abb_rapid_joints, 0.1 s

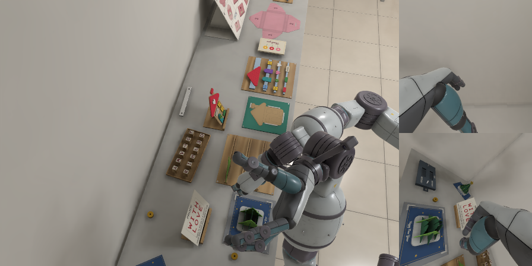R joints 121 28 -72 94 71 -70 -1, 839 40 157, 23 -14 -96, 48 88 -1, 0, tips 22 44 153, 24 72 155, 9 54 93. L joints 121 13 -24 93 -54 -101 136, 785 331 737, 80 46 39, 36 -89 30, 119, tips 21 14 152, 30 -130 154, 6 -130 154. Torso joints 280. Base. Camera 734 575 1314, 26 -49 -83, -90 -44 -2
T_ROB_R: MoveAbsJ [121.5,28.4,-71.9,94.1,71.4,-70.1,-1.5], vmax, fine, tool0;
T_ROB_R: g_MoveTo 0.0;
T_ROB_R: Set_thumb [21.7,43.8,152.7];
T_ROB_R: Set_index [24.1,72.3,154.7];
T_ROB_R: Set_middle [8.7,54.1,92.9];
T_ROB_L: MoveAbsJ [120.7,12.6,-24.4,93.1,-53.5,-101.3,135.8], vmax, fine, tool0;
T_ROB_L: g_MoveTo 119.0;
T_ROB_L: Set_thumb [21.4,13.6,151.9];
T_ROB_L: Set_index [29.9,-129.6,153.6];
T_ROB_L: Set_middle [5.8,-130.1,154.5];
Set_torso [279.7];
Set_base [0.0,0.0,0.0];

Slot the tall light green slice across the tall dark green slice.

T_ROB_R: MoveAbsJ [122.9,27.9,-74.3,95.7,61.9,-72.3,7.5], vmax, fine, tool0;
T_ROB_R: Set_thumb [21.7,44.0,152.7];
T_ROB_R: Set_index [23.9,72.3,154.7];
T_ROB_R: Set_middle [8.7,54.1,93.1];
T_ROB_L: Set_thumb [21.3,13.5,151.9];
T_ROB_L: Set_index [29.9,-129.5,153.6];
T_ROB_L: Set_middle [5.8,-130.0,154.5];
Set_base [0.1,-0.1,0.0];
